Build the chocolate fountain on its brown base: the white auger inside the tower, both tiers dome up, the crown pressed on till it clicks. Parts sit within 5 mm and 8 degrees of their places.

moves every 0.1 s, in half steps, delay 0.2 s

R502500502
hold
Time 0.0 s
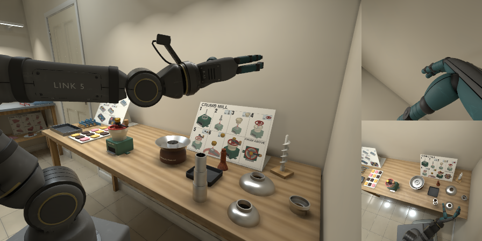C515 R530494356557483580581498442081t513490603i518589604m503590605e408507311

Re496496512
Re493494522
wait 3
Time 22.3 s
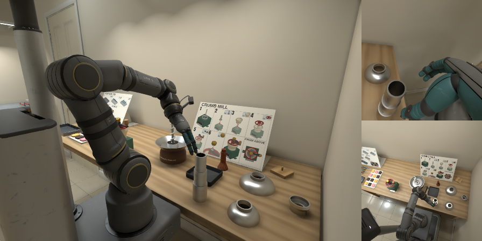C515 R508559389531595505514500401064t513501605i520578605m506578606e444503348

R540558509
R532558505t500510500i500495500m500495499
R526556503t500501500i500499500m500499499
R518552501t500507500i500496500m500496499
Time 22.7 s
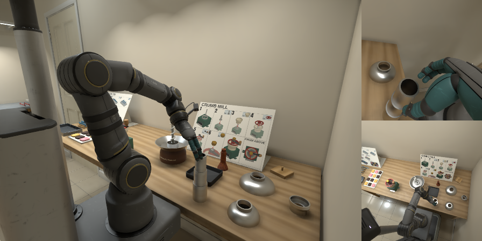C515 R514568390531595504514500401053t513507605i520571605m506572605e449501354

R514546502t500497500i500502500m500501500
R508532502
hold
hold
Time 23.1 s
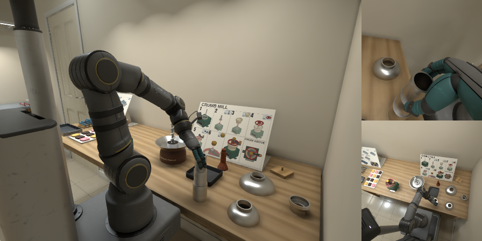C515 R516574391531595504514500401048t513510605i520570605m506570605e452500356

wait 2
Rt500502500i500497500m500497500
Rt500504500i500495500m500495500
R502498502i500495500
Rt500504500i500495500m500495500
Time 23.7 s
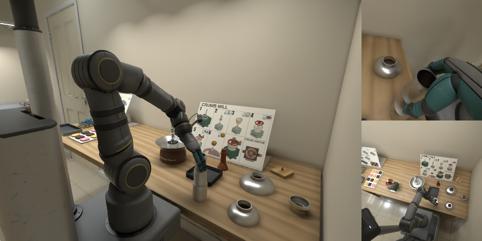C515 R516576391531595505514500401050t513508605i520570605m506570605e453499357

Rt500504500i500495500m500495500
Rt500504500i500495500m500495500
Rt500504500i500495500m500495500
Rt500504500i500495500m500495500
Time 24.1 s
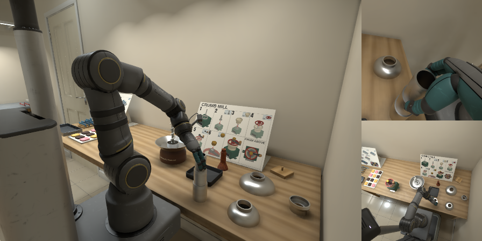C515 R516576391531595505514500401038t513513605i520563605m506563605e453499357

Rt500501500i500499500m500499500
R502500500t500507499i500498500m500498500
Rt501513497i499496499m500496498
Rt501516497i499494499m499493498
R502496500i499493498
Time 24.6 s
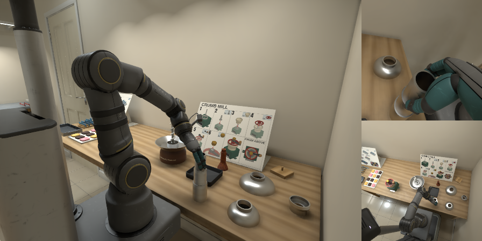C515 R516576391531595505514500401035t513514605i520561605m506562605e453499357

R500480502500498500500t501515497i499491498m500491497
R498460508500494500500t501513498i500492499m500492498
R493442524500484500500t500510498i500494499m500494498
R487430540500474500500
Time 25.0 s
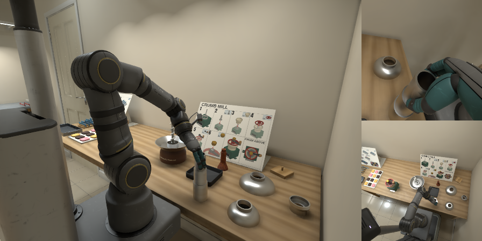C515 R516575391531595505515500401033t513516604i520561605m505561605e453500357

R482426559500464500500t501513498i499494499m500493499
R478424569500456500500t501515497m500493498
R474424575500452500500t502516497i499493499m500492498
R475424579500452500500i499492498
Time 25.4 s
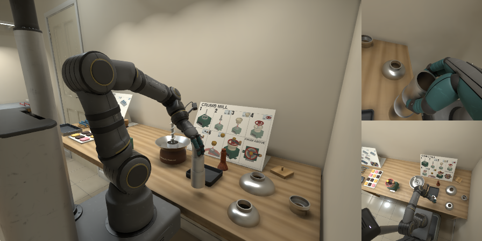C515 R514563399530595510531500405033t513515604i520560605m505561605e449501353

R473424579500450500500
R475424579500450500500
R475424579500450500500
R475424579500450500500
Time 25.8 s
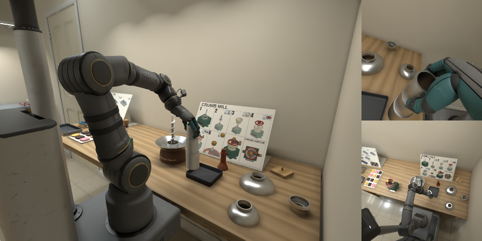C515 R509551411527595517555500416033t513515604i520560605m505561605e449501352

R475424579500450500500
R475424579500450500500
R475424579500450500500
R477424579500450500500
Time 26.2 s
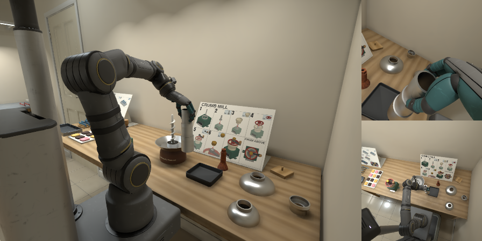C515 R506541422522595523573500431033t513515604i520560605m505561605e451501352

R477424579502450500500
R477424579502450500500
R475424579502450500500
R475424581500450500500
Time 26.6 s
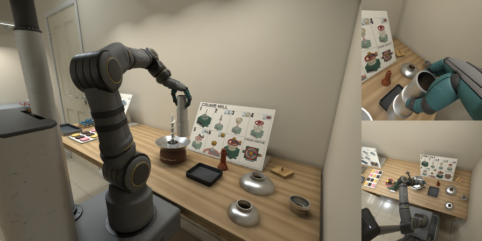C515 R501529434515595528588500453033t513515604i520560605m505561605e453500355

R475426585500450500500
R473430589500452500500
R469446599502460500500
R467464605502470500500
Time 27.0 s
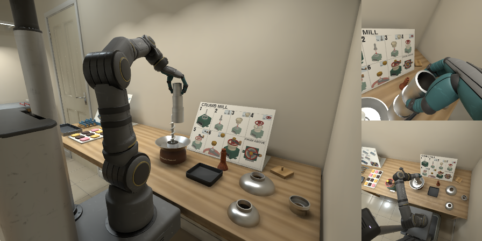C515 R497518447507595530598500478033t513515604i520560605m505561605e457499361

R469484595
R476496575
R487502544
R495502522
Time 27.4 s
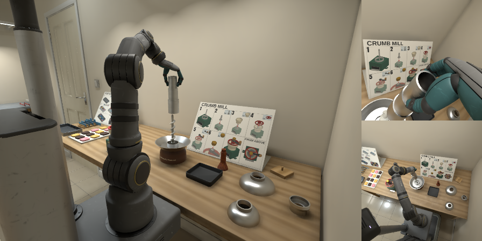C515 R492512462502595531600500494033t513515604i520560605m505561605e463499373

hold
hold
hold
hold
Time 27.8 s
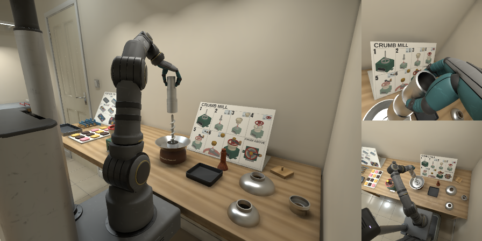C515 R490513467502595531600500494033t513515604i520560605m505561605e465500379

R504514502496498502500
R504532504492498502500
R506556506
R504574504494500502500
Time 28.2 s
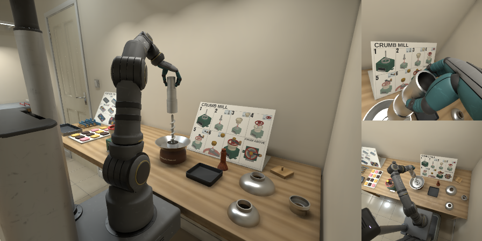C515 R490514467501595530600500495033t513515604i520560605m505561605e466500379

R504586500
R502592498
R504594498
R502594498
